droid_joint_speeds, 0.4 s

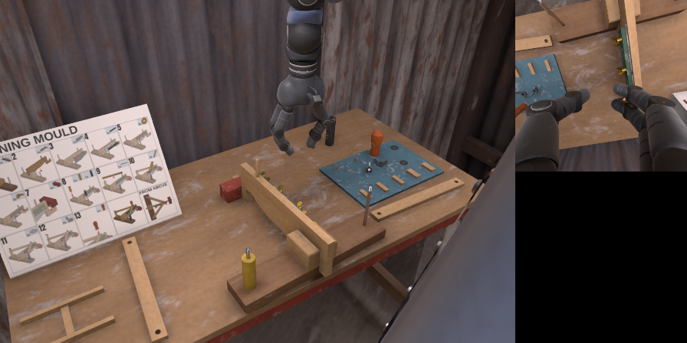R joints 104 49 -117 104 -71 6 73, 742 -341 1022, -2 2 -100, 33 94 2, 37, tips 0 -30 177, 15 30 178, -15 30 178. Torso joints 837. Base. Camera 58 247 1593, 67 -45 -59, -58 -82 -3

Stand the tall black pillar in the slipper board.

[-0.08, 0.05, 0.00, -0.53, -0.03, 0.08, 0.23, 0.75, 0.000, 0.000, 0.000, 0.000, 0.000, 0.000, 0.000, 0.000, 0.000, 0.002, 0.000, 0.000, 0.000]
